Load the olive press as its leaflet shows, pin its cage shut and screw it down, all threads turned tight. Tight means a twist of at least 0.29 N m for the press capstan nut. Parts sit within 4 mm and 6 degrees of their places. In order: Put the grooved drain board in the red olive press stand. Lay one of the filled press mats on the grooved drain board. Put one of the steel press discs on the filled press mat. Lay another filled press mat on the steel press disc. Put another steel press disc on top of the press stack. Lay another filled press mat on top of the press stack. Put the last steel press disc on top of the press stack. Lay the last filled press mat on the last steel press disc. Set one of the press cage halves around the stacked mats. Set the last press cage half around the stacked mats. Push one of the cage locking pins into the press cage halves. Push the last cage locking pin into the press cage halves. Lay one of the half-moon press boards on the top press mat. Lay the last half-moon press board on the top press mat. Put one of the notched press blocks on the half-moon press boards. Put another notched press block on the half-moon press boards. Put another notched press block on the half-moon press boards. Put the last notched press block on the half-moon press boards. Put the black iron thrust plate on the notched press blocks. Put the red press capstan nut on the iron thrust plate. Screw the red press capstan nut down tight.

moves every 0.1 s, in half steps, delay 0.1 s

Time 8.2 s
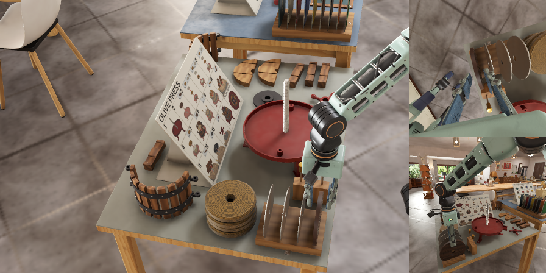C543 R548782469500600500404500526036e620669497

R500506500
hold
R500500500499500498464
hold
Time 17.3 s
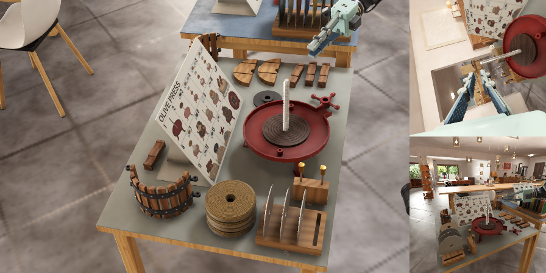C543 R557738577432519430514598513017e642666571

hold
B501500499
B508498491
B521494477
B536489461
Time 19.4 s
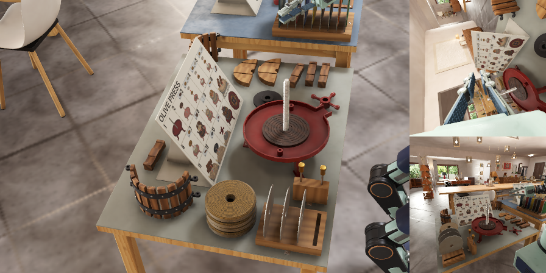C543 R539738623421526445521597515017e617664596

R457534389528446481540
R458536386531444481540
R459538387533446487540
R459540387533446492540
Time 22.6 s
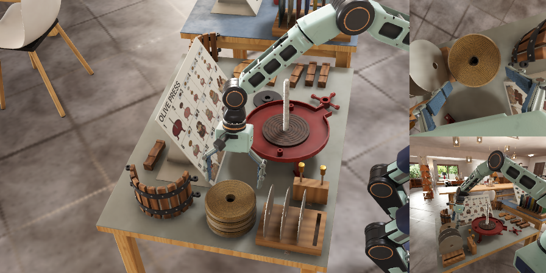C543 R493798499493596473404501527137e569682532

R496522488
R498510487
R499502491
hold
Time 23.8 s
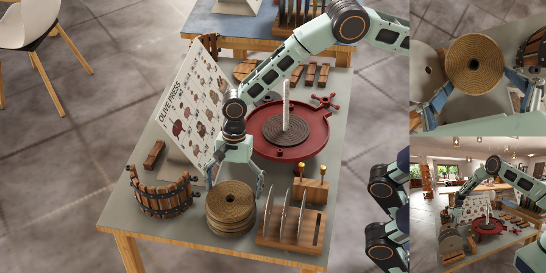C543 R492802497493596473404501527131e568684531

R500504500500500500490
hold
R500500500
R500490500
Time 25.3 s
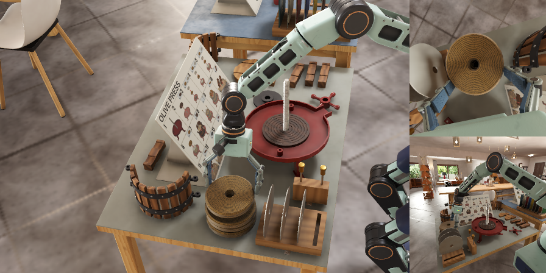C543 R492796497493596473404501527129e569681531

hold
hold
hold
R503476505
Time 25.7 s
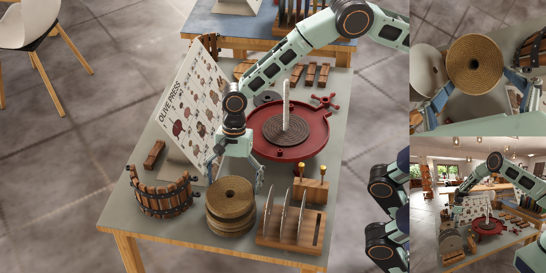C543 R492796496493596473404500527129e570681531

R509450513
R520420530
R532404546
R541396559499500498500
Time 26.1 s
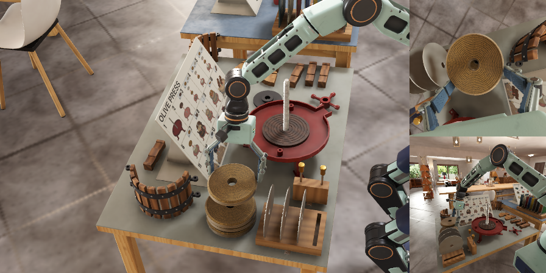C543 R495784501492596473404500527129e574674533

R547398565
R550404570e563438525
R551410574
R554416579
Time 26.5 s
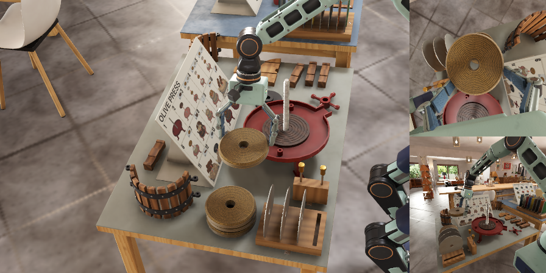C543 R506761517492596473404500527129e591656541

R558420584
R562428586
R562436591
R565446594
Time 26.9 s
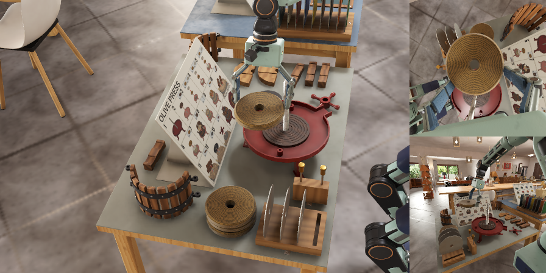C543 R519745536492596473404500526129e606646546

R568454599
R567472597
R564488592
R546504568
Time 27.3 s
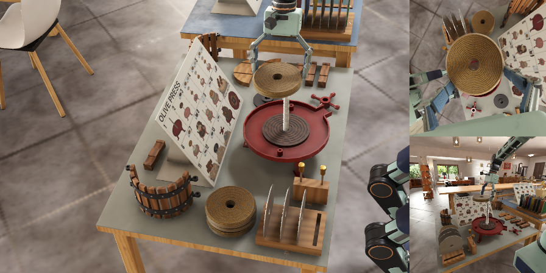C543 R533739556493596473404500526129e617642549

R528512541
R512512518
hold
hold
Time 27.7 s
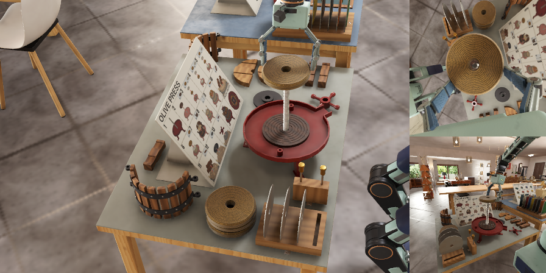C543 R537741562493596473404500527129e618642550

hold
hold
R501508502
R503520501
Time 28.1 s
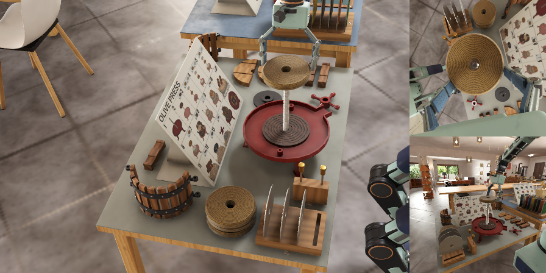C543 R537741562493596473404500527129e618642551

R503528501
R501530502
R501534502
R500544500
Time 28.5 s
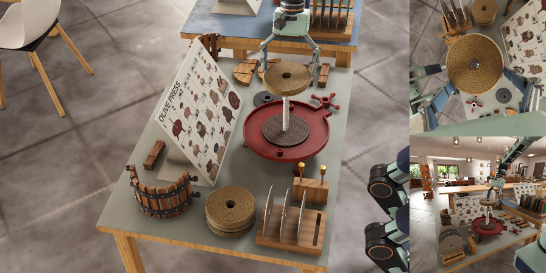C543 R537748562493596473404501527129e616643552

R500566500
R500588500
R500600500
R500604500
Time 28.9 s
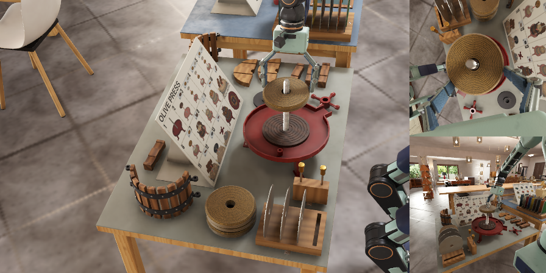C543 R537767562493596473404501526129e608647556

R501604502e445536523
R499602503
R500584500
R500558500
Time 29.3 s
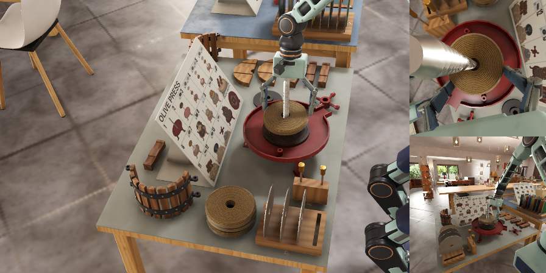C543 R537789562493596473404501527129e597655561

R501534502
R501520502
R500508500
R502504499
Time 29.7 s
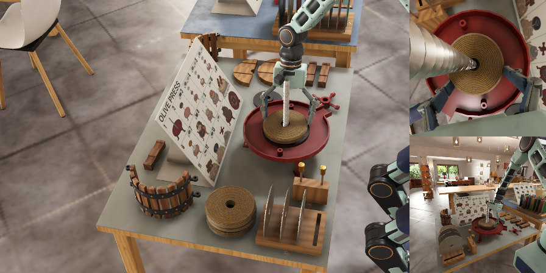C543 R537794562493596473404500527129e594658563

hold
hold
R500498500
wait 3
R500500500500500500510
hold
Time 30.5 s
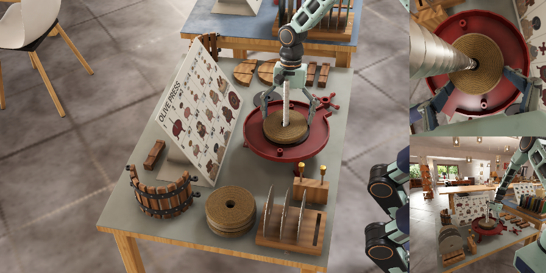C543 R537794562493596473404500527130e594658563

hold
hold
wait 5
R498502501
R498502501500498500500
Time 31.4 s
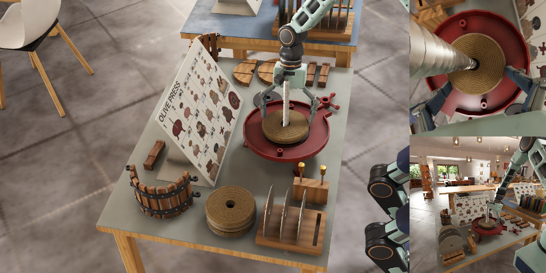C543 R537794562493596473404500527138e594658563

hold
hold
R504482509
R506460515
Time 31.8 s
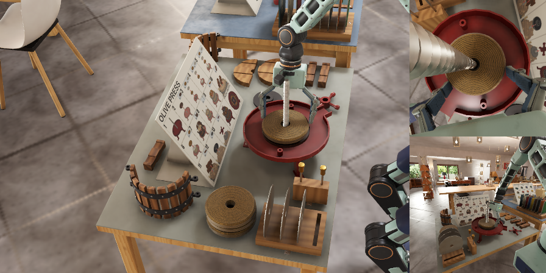C543 R537793563493596473403500526138e595657563

R505436504
R501420487
R500412461
R500416437501500497460
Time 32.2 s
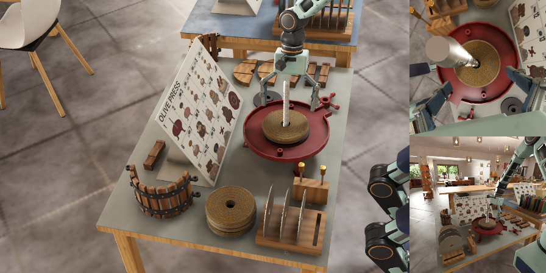C543 R537776560492596473403500526138e604650557

R499432411501500497460
R498446392502500499460
R499462379506500498460
R500476376508500497460
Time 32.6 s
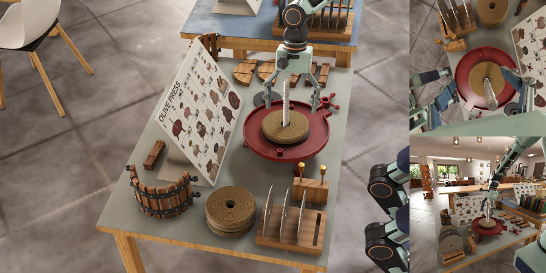C543 R537764539494597476404500526106e612644546

R499490372509500496460
R499496375509500496460
R500502374511500498460
R499506372512500496467
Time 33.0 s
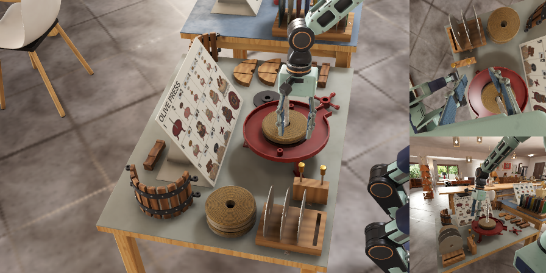C543 R538763511496599484404501526048e612643536

R499510372512500496500e471518437
R499516375512500496500
R499520379512500496500
R498522392512500496500
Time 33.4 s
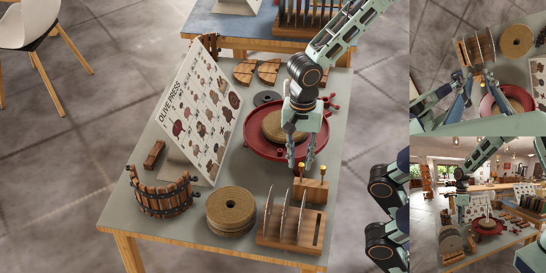C543 R538766484499600494404501526030e604648522

R499524421509500499500
R499522450504500499500
R500512478
R500504493500500500500
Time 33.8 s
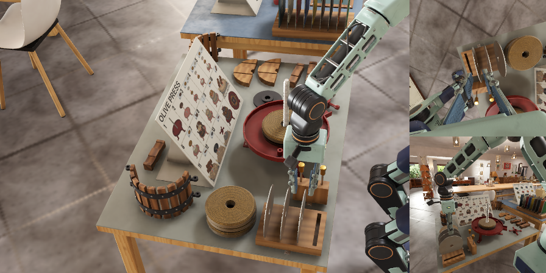C543 R538770471501600500404501527030e600654513

hold
hold
hold
R500518500
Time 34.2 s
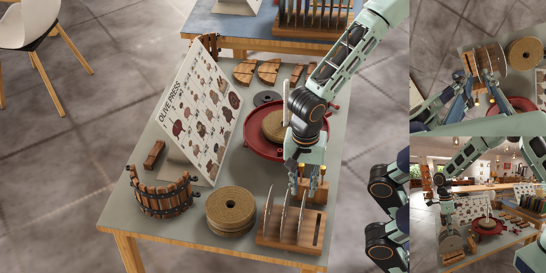C543 R538770471501600500404501526030e600654513

R500538500
R500550500
R500548500
R502542499
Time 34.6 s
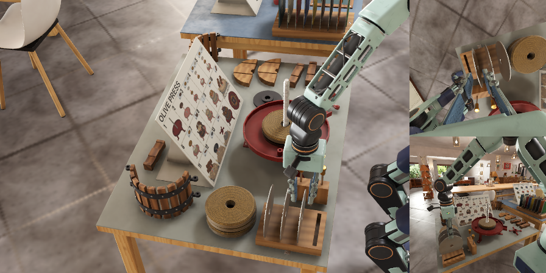C543 R538780471501600500404501527030e596657511

R500536500
R500522500
hold
hold
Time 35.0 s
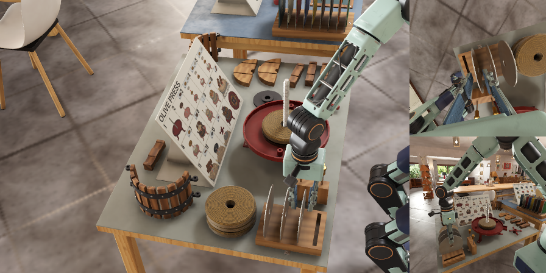C543 R538785471501600500404501527030e594659510

R500498500498500501470
hold
hold
hold
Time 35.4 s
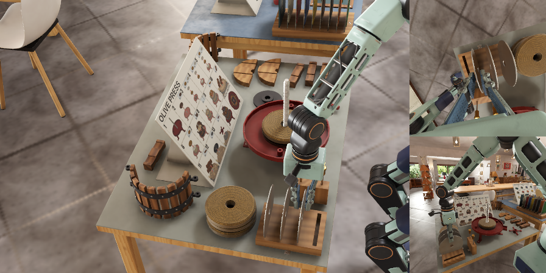C543 R538784471500600499404501527003e594658511

hold
hold
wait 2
R500474500
R500448500
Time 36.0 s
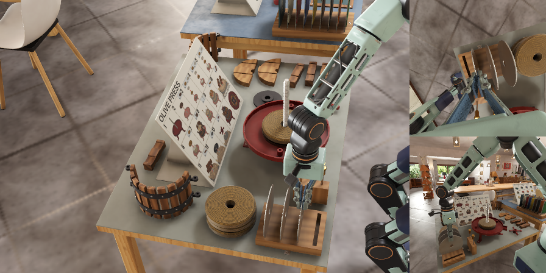C543 R538784471501600499404501527002e595658511

R498430504499500498500
R494428516498502494500
R486430539493510476500
R481432561487522456500
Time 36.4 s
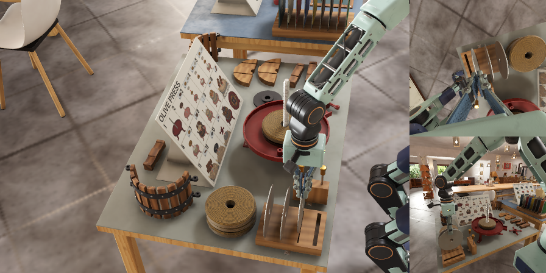C543 R537769473504600498404505528002e597654517

R477436579478532447500
R480438587475540449500
R484440593473546453500
R487446594472550459500
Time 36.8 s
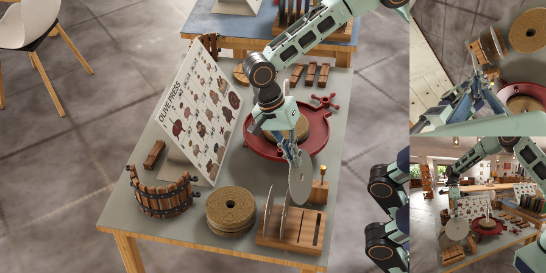C543 R532755491537590477423543546002e585661531

R488450596471552464500
R494452597468552468500e492512583
R498458596465554473500e505504581
R501464597465554478500
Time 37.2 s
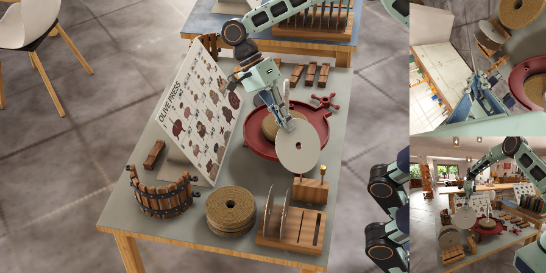C543 R530745511542570442458572556002e584663550

R505468599465554481500
R510472600463556484500
R515480599462556490500
R518484600465556495500
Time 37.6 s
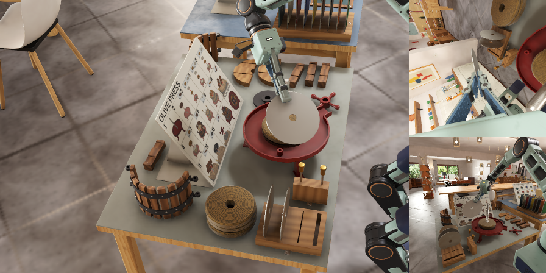C543 R531738532517545412491589544002e591662567

R522490599464556498500
R528498597465556502500
R534508595467556505500
R538514590471552508500
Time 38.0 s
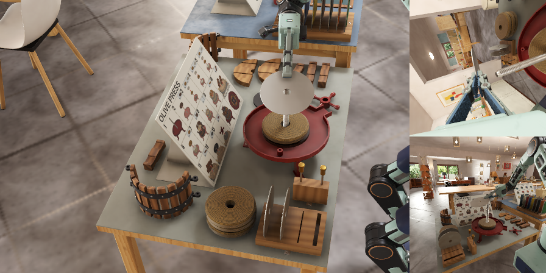C543 R536737554476520405505598519002e602661581

R532520568478538508500
R522522543486522505500
R511514519492510503500
R503504505
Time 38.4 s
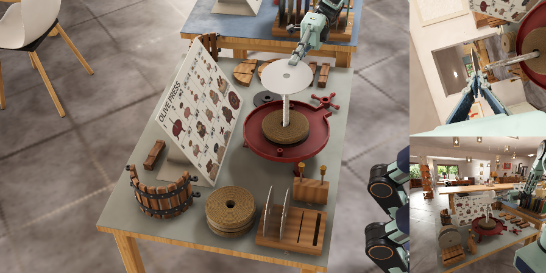C543 R542741568451505413504600504002e607665590

hold
hold
hold
R501510502501502502500
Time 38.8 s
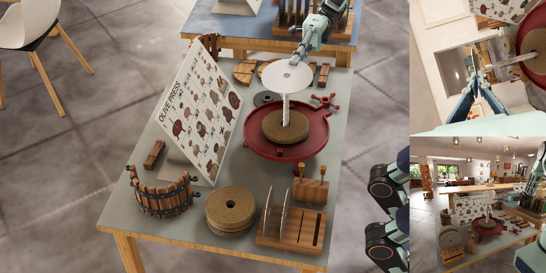C543 R542742568451505413503600504002e607665590

R499522503503502501500
R499528503e486514505
R498526501
R499516498
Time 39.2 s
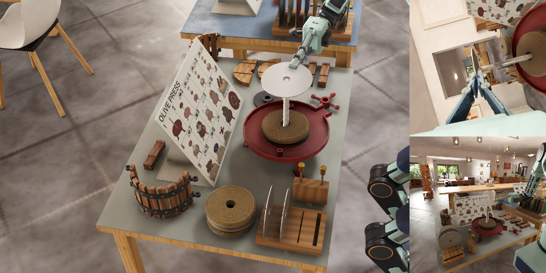C543 R542746568450507414504600506002e604667591

hold
hold
hold
R501522502
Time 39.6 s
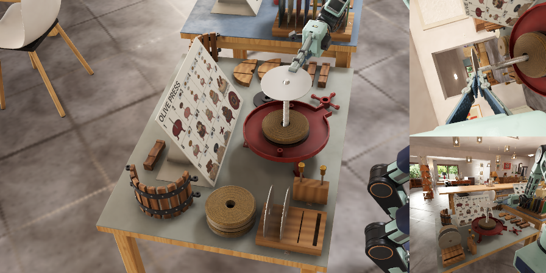C543 R542748568450507414504600506002e604668591

R501550502500502500500
R500578500500502500500
R500596500502500499500
R500604500503500498500
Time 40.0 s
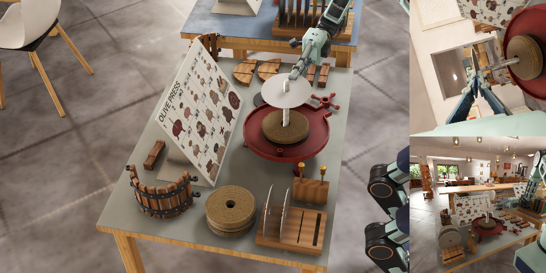C543 R542761568450507414504600506002e599678597

R500600500
R502582499502500499500
R500560500502500499500
R500536500e484526501
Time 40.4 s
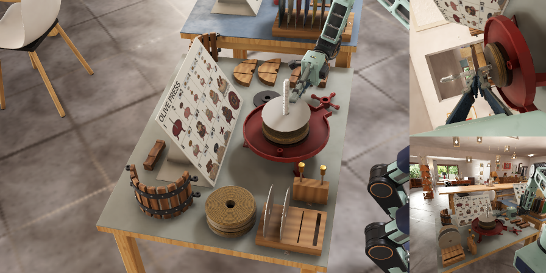C543 R542781568450510414505600508002e595692603

R502522499e490516500
R500510500
hold
hold
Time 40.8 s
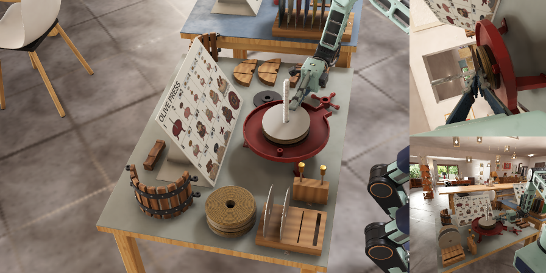C543 R542785568450510414506599509002e594695603

hold
R500498500500500500510
R500496500500500500504
hold
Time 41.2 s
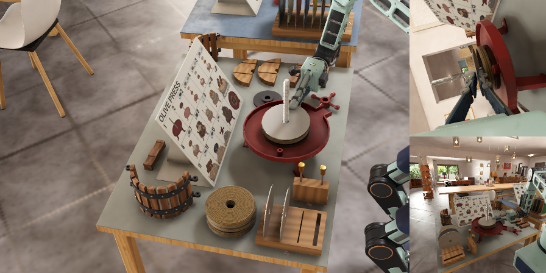C543 R542784568450511414506599509011e594694603

hold
hold
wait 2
R509498513
R518496529
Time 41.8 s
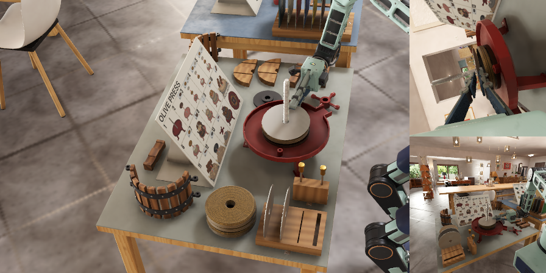C543 R542785568450511414506599509010e594694603

R523494540
R524492542
R517480542502498499500
R504466541506494498500
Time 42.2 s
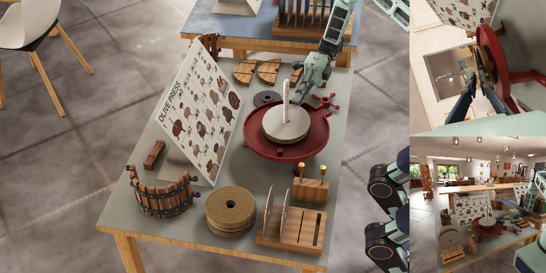C543 R547783577450511414506599509010e598694606

R474456530515484497500
R444452517524472493540
R415456496534462493540
R398462475541454496540
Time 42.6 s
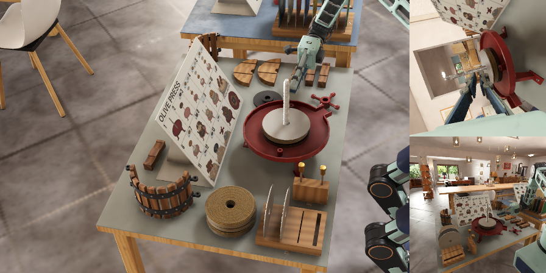C543 R539774582464525410507597524012e593687598

R393472454546450500540
R395484439548448503540e424506411
R400494425548446510540e427514405
R409504414547446516540
